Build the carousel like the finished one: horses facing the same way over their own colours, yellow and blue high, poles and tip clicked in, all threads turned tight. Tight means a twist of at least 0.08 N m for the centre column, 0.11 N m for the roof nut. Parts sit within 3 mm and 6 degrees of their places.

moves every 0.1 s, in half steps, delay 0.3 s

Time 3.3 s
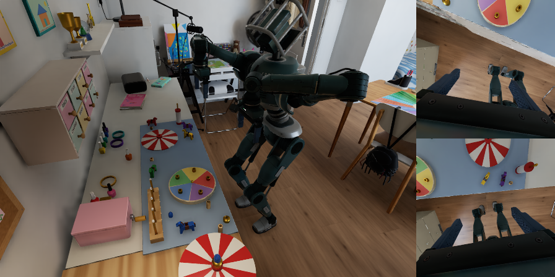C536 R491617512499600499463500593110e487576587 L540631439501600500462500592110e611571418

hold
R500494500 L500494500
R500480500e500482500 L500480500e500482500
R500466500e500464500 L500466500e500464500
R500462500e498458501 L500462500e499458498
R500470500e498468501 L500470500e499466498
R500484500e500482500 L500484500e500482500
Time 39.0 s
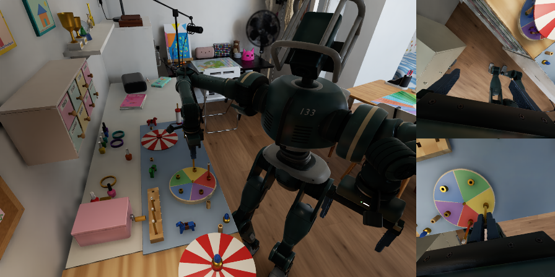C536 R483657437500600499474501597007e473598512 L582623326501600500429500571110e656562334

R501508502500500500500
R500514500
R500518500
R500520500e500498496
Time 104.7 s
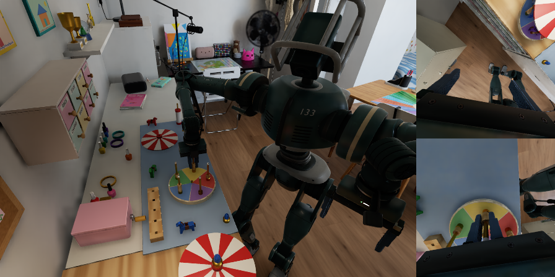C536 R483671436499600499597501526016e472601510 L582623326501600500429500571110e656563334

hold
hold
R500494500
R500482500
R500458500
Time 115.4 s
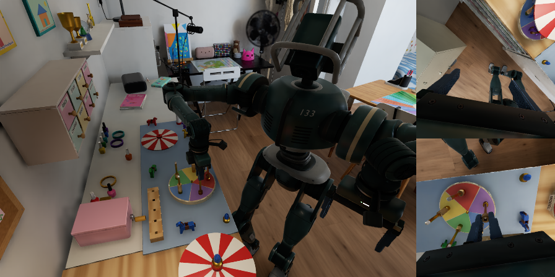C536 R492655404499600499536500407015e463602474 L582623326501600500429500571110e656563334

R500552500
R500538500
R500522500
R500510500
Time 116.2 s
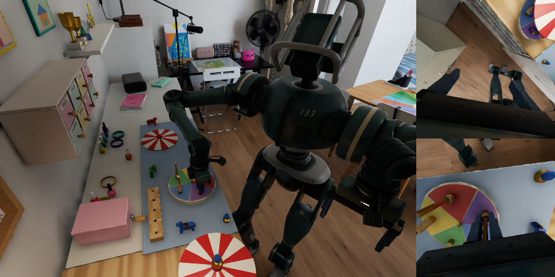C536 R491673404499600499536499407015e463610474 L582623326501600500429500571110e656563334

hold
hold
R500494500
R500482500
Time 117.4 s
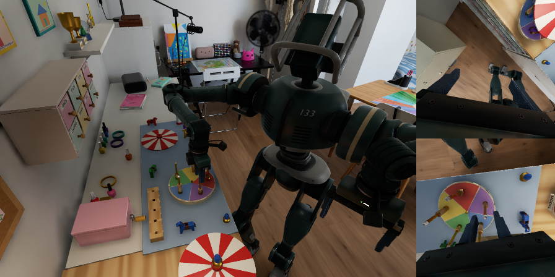C536 R491654404499600499536499407035e463603474 L582623326501600500429500571110e656563334

R439490538499470498500e508496559
R441496537500466500500
R442500536500464500500
R442502536502464499500
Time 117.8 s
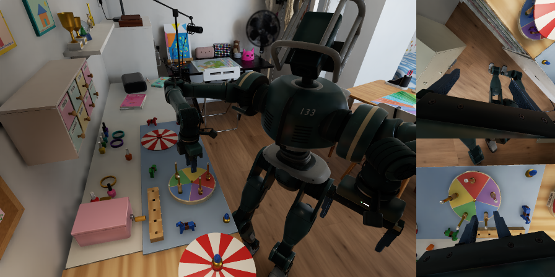C536 R484647409499600499544500410035e463599482 L582623326501600500429500571110e656562334

R442506536502464499500
R442508536500464500500
R442510536500464500500
R444512535500464500500
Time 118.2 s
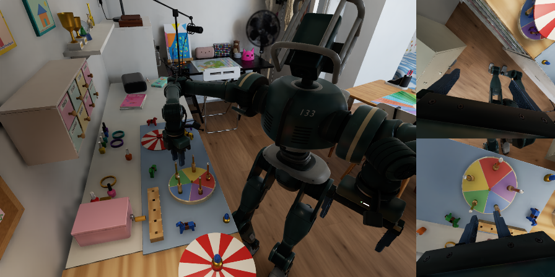C536 R469647418500600499569499427035e465599492 L582623326501600500429500571110e656563334

R444514535500464500500
R444518535500464500500
R446522534500462500500
R448526535500462500500
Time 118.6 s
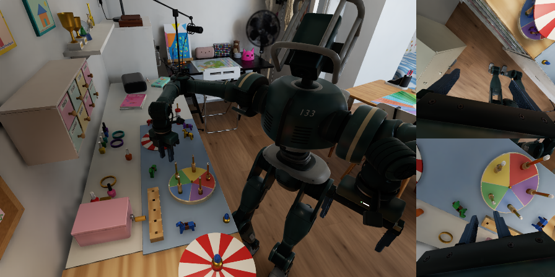C536 R458649424500600499584499445035e467601499 L582623326501600500429500571110e656563334

R450532533501466502500
R452538530501468502500
R461550524500474500500
R473562517500482500500e501506502
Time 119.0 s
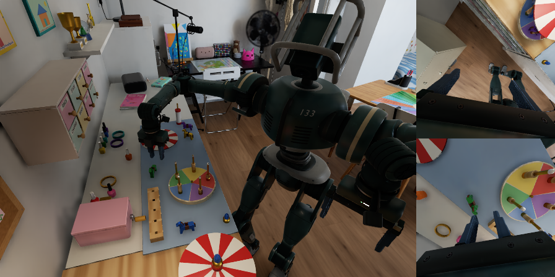C536 R446654432501600500596499470035e469602504 L582623326501600500429500571110e656563334

R486570511
R495568503
R500556500
R500540500498498501500
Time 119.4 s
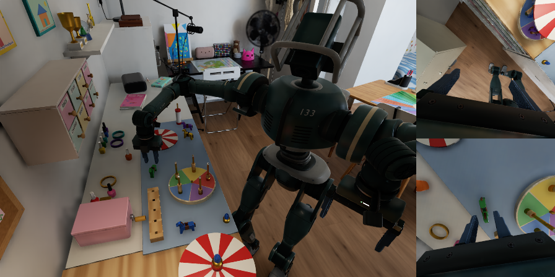C536 R437666437500600500599500490035e470604505 L582623327501600500429500571110e656563334

R500524500
R500510500500500500500
hold
hold
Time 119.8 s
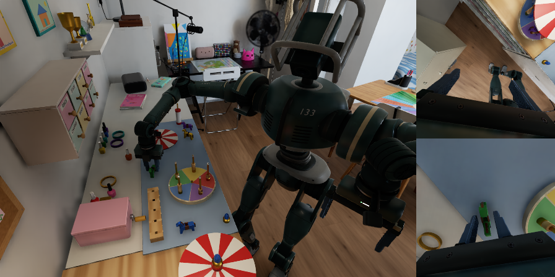C536 R437677438500600500600500491035e469607504 L582623326501600500429500571110e656562334

hold
hold
R499500503500502500500
R500502504500502500465
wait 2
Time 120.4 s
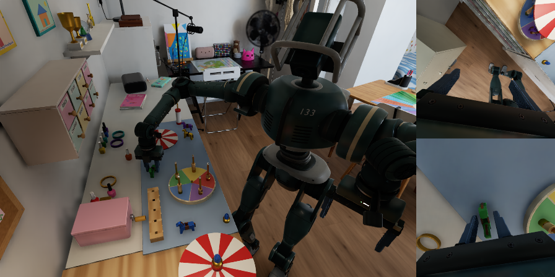C536 R437678438500600500600500491035e469607504 L582623326501600500429500571110e656562334

hold
hold
hold
hold
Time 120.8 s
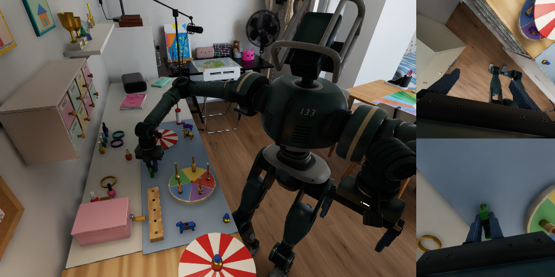C536 R437678438500600500599500490017e469607504 L582623326501600500429500571110e656562334

hold
R499488498
R502474499500502500500
R510452496500504500500
R520434490500508500500
R534420483500514500500
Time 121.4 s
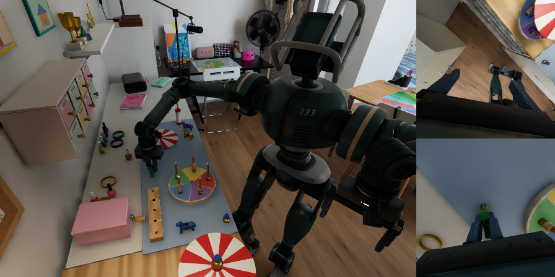C536 R437677438500600500599500490016e469607504 L582623326501600500429500571110e656562334

R547418478500518500500
R559422473500518500500
R566432470500518500500
R571440467500518500500
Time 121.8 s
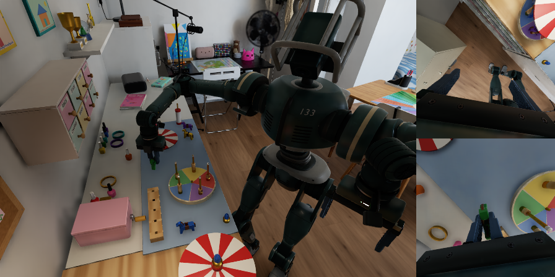C536 R441664436500600500599500483016e470604506 L582623326501600500429500571110e656562334

R573450466500518500500e491482482 Le500500500
R564472470500512500500
R547492478499506498500
R526510489
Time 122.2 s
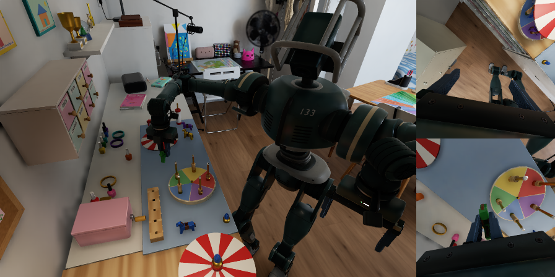C536 R457647429499600499595501468016e469601504 L582623326501600500429500571110e656562334

R510520496
R502516499
hold
hold
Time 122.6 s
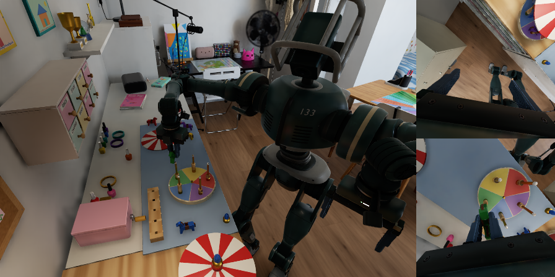C536 R466646425499600499593500464016e468599501 L582623326501600500429500571110e656562334

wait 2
R498506501
R499514503501502502500
R499522503
R499526503
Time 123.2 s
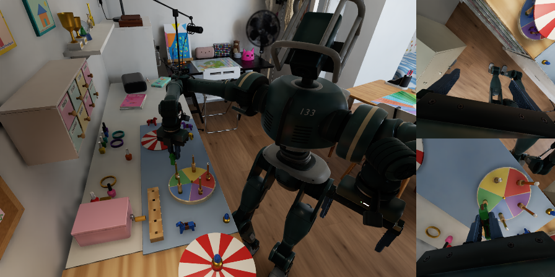C536 R466648425500600499593500464016e468600501 L582623326501600500429500571110e656562334

R498526501
R500524500
R500526500
R500532500
